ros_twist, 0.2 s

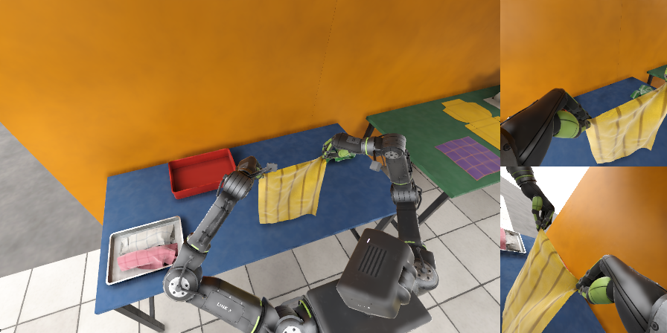R 482 -125 1260, 35 32 -88, 65 59 47, 0, tips 12 45 124, 21 49 125, 3 50 127, -12 47 122, -28 49 109. L 482 135 1252, 13 -50 -86, -98 6 -18, 0, tips 14 -43 124, 22 -49 125, 6 -47 125, -12 -47 122, -28 -50 109. Base. Camera -31 335 1909, 64 -20 -74, -31 -95 -2

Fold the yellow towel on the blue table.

right_twist: {linear: {x: -0.003, y: 0.001, z: -0.107}, angular: {x: 0.00, y: 0.03, z: -0.16}}
right_gripper: {position: 0.000}
right_thumb: {thumb_x: 0.000, thumb_y: 0.000, thumb_z: 0.000}
right_index: {index_x: 0.000, index_y: 0.000, index_z: 0.000}
right_middle: {middle_x: 0.000, middle_y: 0.000, middle_z: 0.000}
right_ring: {ring_x: 0.000, ring_y: 0.000, ring_z: 0.000}
right_little: {little_x: 0.000, little_y: 0.000, little_z: 0.000}
left_twist: {linear: {x: -0.001, y: 0.000, z: -0.108}, angular: {x: 0.20, y: -0.10, z: 0.04}}
left_gripper: {position: 0.000}
left_thumb: {thumb_x: 0.000, thumb_y: 0.000, thumb_z: 0.000}
left_index: {index_x: 0.000, index_y: 0.000, index_z: 0.000}
left_middle: {middle_x: 0.000, middle_y: 0.000, middle_z: 0.000}
left_ring: {ring_x: 0.000, ring_y: 0.000, ring_z: 0.000}
left_little: {little_x: 0.000, little_y: 0.000, little_z: 0.000}
cmd_vel: {linear: {x: 0.000, y: 0.000}, angular: {z: 0.00}}
